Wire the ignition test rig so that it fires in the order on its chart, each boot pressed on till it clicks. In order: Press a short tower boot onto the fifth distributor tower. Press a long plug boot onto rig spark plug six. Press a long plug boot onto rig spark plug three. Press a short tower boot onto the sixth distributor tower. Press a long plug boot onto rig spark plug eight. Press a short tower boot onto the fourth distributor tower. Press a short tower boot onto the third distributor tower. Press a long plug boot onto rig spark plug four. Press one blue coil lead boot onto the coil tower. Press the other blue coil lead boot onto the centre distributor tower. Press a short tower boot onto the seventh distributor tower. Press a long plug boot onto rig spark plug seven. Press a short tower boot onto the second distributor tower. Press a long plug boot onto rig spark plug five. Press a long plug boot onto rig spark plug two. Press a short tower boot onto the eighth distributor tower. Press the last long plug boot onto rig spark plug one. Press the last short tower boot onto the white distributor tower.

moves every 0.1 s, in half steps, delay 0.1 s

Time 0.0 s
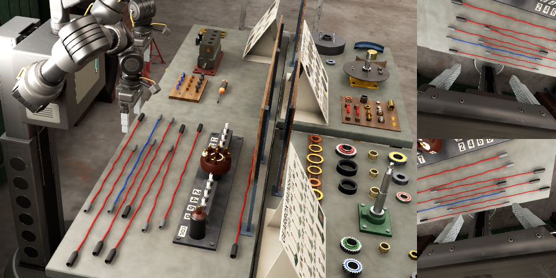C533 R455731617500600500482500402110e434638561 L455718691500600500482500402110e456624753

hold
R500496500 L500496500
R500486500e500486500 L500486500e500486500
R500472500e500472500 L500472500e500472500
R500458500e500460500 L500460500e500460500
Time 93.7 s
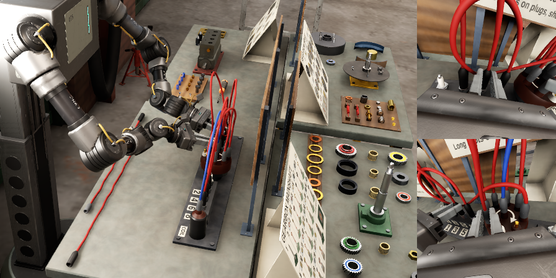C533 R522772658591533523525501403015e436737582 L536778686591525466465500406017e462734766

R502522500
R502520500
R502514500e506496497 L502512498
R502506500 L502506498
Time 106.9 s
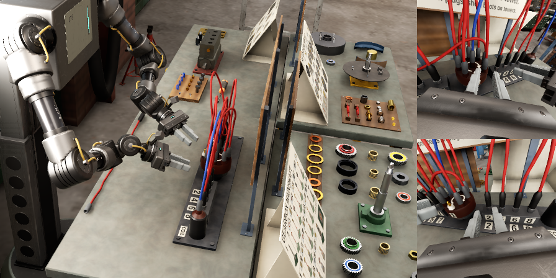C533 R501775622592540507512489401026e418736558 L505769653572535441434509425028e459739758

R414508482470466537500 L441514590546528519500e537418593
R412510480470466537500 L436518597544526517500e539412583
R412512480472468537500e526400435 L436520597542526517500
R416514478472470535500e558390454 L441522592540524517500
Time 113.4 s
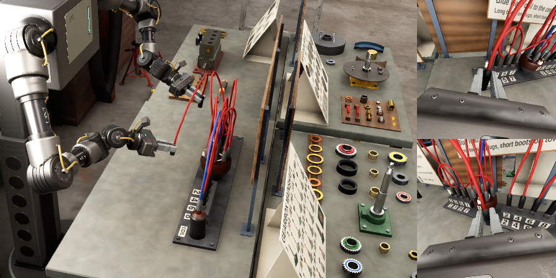C533 R492764636591531529532494405015e406741556 L515766724584529454450507414017e449711807

R597502564509508491500e568516587 L594500438489492493500e553534428
R597510548e569498564 L593508444e552518438
R579512529500500500500 L575510460e540508452
R558508519 L554506472
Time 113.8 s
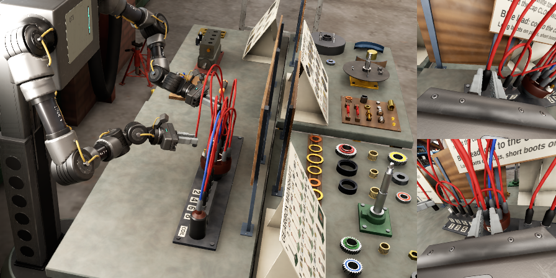C533 R511764649595521524524500403015e418746575 L533766712589519458457500410017e458719792

R529504509 L526504485500500502500
R510502503
L500500500
hold
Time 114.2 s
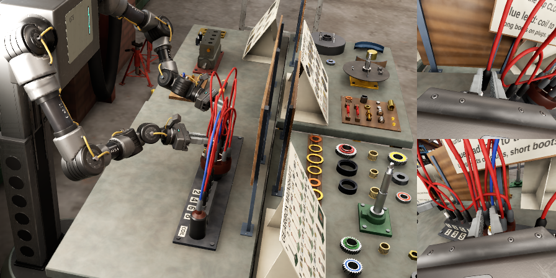C533 R519765651595521524525500403015e423745579 L540767708588520458457500410017e462720788

hold
hold
hold
R498506502 L498508500
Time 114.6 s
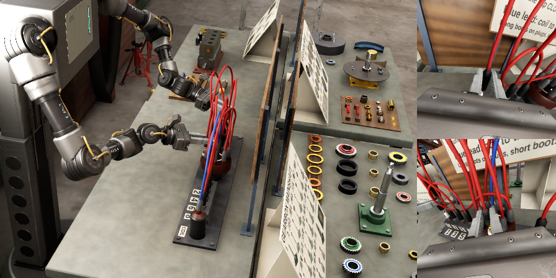C533 R519765651595521524525500403015e423745579 L540767708588520458457500410017e462720788

R496514502 L498518500
R498522502 L500528500
R500522500 L500532500
R500524500 L500534500
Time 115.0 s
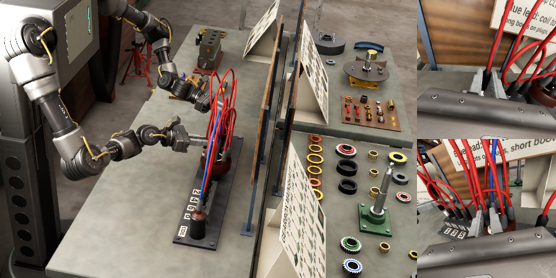C533 R518768651595521524525500403015e422746579 L540770708588520458457500410017e461722786

R500526498 L500534500
R500530500 L500536500
R500530500 L500536500
R500528500 L500528500
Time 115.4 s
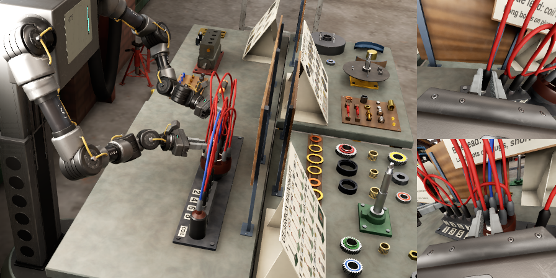C533 R518771651595519524525500403015e421747581 L540776708589519458457500410017e460726783

hold
R500512500 L500512500
R500506500 L500502500
R500504500
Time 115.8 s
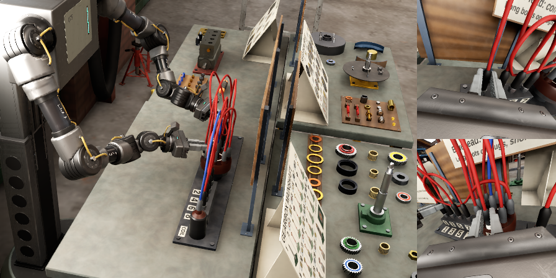C533 R518772651595519524525500403015e421747582 L540778708589518458457500410017e460727782

hold
hold
R500500500500500500500
L500502500
hold
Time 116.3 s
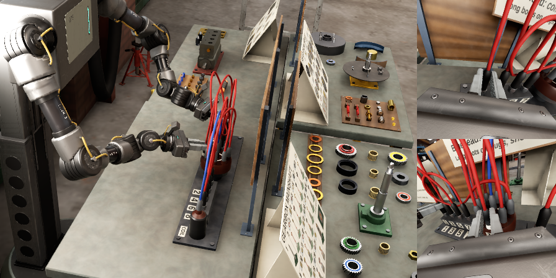C533 R518772651595520524525500403015e421747581 L540778708589519458457500410017e460727783

hold
hold
R500500500500500500510 L500502500500500500510
R500500500500500500508 L500502500500500500509
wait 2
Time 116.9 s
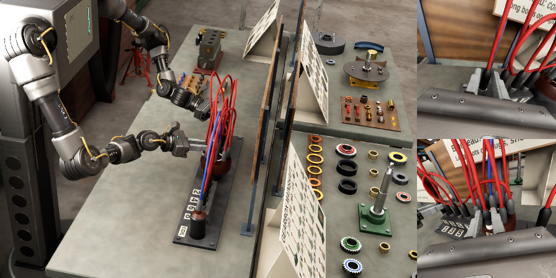C533 R518772651595520524525500403024e420747581 L540779708589519458457500410026e459727782

R482496496500500502500 L483494508
R451490488 L451488522
R430484482500500502500 L417482539502500502500
R426480481500502502500 L396478548e456480567
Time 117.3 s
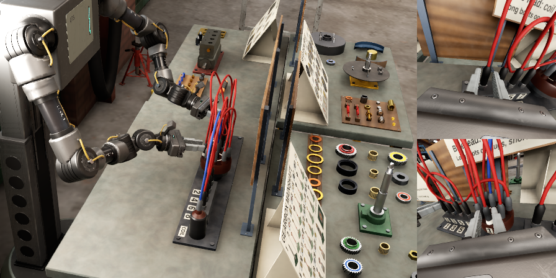C533 R513771650595521524525500403023e418748579 L534777711588520458457500410026e458726785

R429476472498504504500 L394472546502502504500
R429476451497506508500e453496452 L404468533503506506500
R427474431499506510540e449488438 L416460514505508509540
R423474417499508512540e441484433 L425456501507508511500
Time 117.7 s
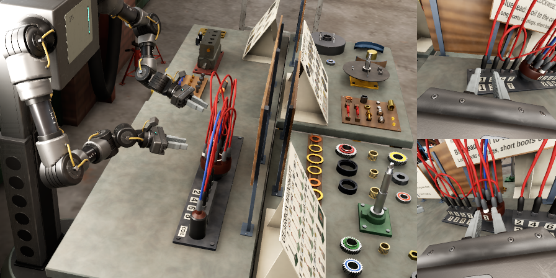C533 R498766643594526522522500403023e408749571 L514771719587524456455500411026e449721799

R422476410497508512540e437482432 L432454494507508513500
R429476415497508510532e439476438 L438456495507508511500
R444480431499506506500e448476448 L450466496503506506500
R458484449500504504500e458478459 L464474498
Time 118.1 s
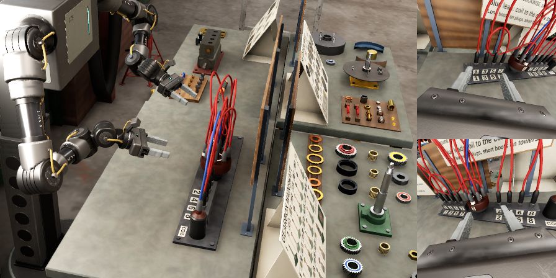C533 R482761626593533517518500402063e396745557 L500762718582533453450501413066e445714807

R474490467e475486471 L478486497500502502500
R488496484 L490492499
hold
L500500500
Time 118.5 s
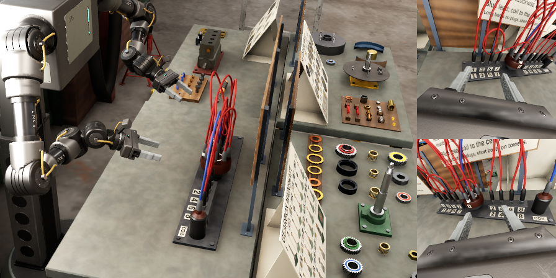C533 R478760620593535516517500401066e390741551 L496760718581534452449500414066e443713809

hold
hold
hold
hold
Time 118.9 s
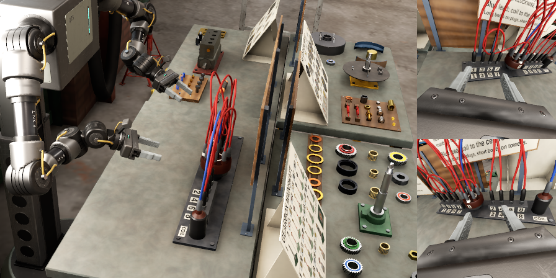C533 R478760620593534515516500401066e390741551 L496760718581534452449500414066e443713809

hold
hold
hold
hold
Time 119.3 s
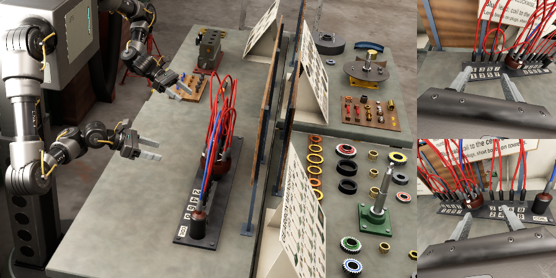C533 R478760620593534515516500401066e390741551 L496760718581534452449500414066e443713809

hold
hold
hold
hold
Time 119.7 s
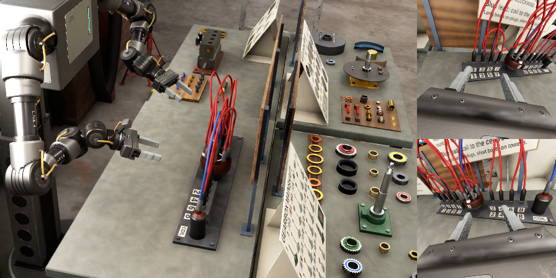C533 R478760620593534515516500401066e390741551 L496760718581534452449500414066e443713809

done
